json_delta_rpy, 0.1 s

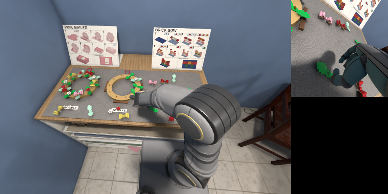R 384 143 904, 1 1 -100, 79 -61 0, 9, tips 14 24 90, 14 55 91, 5 37 62. Base. Camera 11 163 1503, 58 3 -81, 6 -100 0

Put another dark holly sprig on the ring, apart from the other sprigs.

{"arm": {"grip": 0.11}}
